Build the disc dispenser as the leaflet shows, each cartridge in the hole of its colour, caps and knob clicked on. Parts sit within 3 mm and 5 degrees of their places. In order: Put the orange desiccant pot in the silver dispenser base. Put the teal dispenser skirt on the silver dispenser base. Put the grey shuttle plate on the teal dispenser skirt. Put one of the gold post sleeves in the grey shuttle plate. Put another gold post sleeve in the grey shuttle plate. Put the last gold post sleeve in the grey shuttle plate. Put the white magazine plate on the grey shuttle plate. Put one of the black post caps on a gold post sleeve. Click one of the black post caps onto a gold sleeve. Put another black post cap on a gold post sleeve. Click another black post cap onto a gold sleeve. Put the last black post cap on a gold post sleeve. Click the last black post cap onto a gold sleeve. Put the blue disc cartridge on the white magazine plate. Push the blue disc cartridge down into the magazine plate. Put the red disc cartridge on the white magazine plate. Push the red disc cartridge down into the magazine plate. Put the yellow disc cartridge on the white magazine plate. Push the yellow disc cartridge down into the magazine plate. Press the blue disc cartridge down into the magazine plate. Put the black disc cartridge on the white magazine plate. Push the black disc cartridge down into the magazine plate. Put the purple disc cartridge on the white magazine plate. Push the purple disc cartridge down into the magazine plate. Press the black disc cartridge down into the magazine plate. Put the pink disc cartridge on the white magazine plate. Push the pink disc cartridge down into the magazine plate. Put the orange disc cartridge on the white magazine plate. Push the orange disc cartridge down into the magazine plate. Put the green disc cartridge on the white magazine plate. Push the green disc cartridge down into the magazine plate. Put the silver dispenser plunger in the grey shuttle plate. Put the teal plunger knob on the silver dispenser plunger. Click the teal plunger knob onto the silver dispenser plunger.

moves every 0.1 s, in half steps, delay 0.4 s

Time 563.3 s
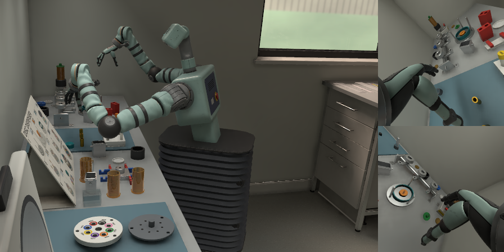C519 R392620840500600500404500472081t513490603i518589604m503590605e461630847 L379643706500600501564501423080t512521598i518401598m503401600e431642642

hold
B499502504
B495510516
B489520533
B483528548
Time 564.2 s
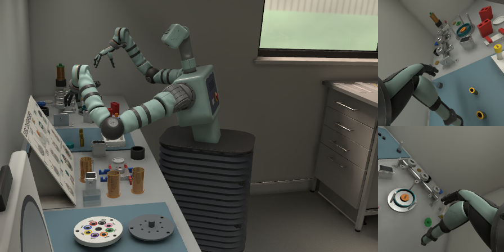C519 R388621830500600499405500467081t513490603i518589604m503590605e457630839 L381643695500600500568500427080t512521598i518401598m503401600e437642632

B484527547
B490518532
B495509516
B498507511
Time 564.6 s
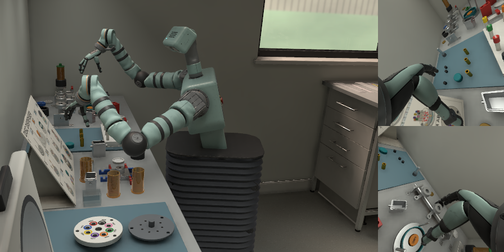C519 R379619781500600500413500450081t513490603i518589604m503590605e445630806 L398644648500600501581501441080t512521598i518401598m503401600e464642599

B498513520
B496524537
B494533551
B493539560
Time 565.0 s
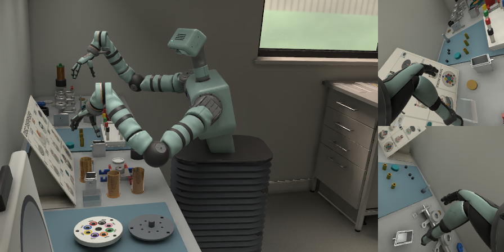C519 R378619755500600500419500441081t513490603i518589604m503590605e440630787 L411643625499600501587501450080t512521598i518401598m503401600e481642583

B493542564
B493541563
B493536555
B494528544
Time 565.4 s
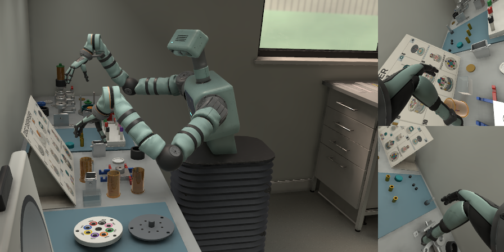C519 R376620730500600499426500433081t513490603i518589604m503590605e435630766 L422643603500600500591500459080t512521598i518401598m503401600e498642568

B497518529
B499507512
L494496508
hold
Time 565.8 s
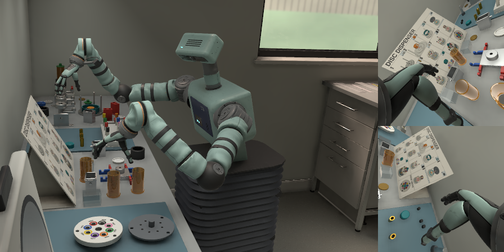C519 R380619679500600500440500420081t513490603i518589604m503590605e431630727 L450644564499600501597501477080t512521598i518401598m503401600e530642545

hold
hold
hold
hold
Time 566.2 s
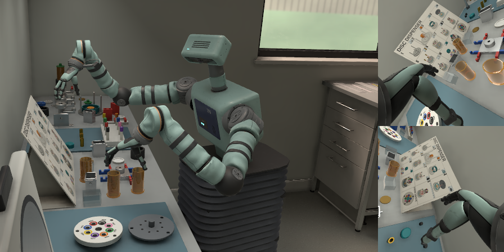C519 R383620667500600500444500417081t513490603i518589604m503590605e431631717 L458643555499600501598501482080t512521598i518401598m503401600e539642540

hold
hold
hold
hold
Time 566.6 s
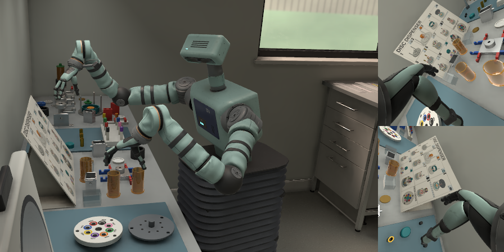C519 R383619667500600500444500417081t513490603i518589604m503590605e431630717 L458643555499600501598501482080t512521598i518401598m503401600e539642540

Lt500499501i501501501
Lt500496502i501504503m501503501
Lt500492504i502508505m502506504
Lt500491504i502509505m502508505
Lm501507504
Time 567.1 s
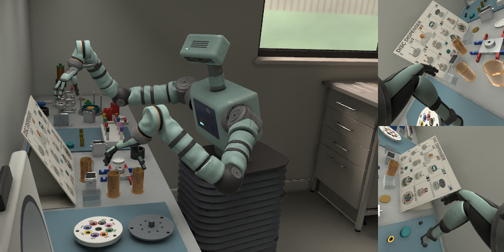C519 R383620667500600500444500417081t513490603i518589604m503590605e431630717 L458643555499600501598501482080t512521598i518401598m503401600e539642540

hold
hold
hold
L515502484t500492502i500503501m500503500
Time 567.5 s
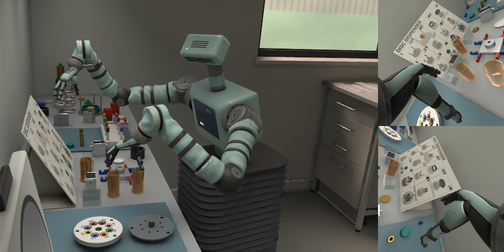C519 R383620667500600500444500417081t513490603i518589604m503590605e431630717 L458643555499600501598501482080t512513602i520409603m505407604e539642540

L528508463500502500500t500487502i500508501m500509500
L540514443500504500500t500484501i500511501m500512500
L549518430500504500500t500488500i500512500m500512500e543518499
L554520423499504499500t500491500i500511500m501512500e541520500
L555522421499504499500t500489500i500511500m501512500e540516501
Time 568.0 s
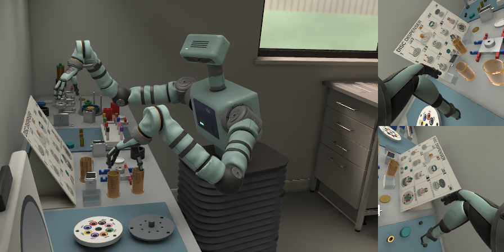C519 R383620667500600500444500417081t513490603i518589604m503590605e431630717 L459644554499600501598501482080t512509603i520411605m505411605e541643539

L554524423499504499500t500489500i500511500m500512500e535514503
L552526424499504499500t500495500i500510500m500507500e528512504
L546538432t500497500i500505500m500505500
L539548445499502499500m500501500
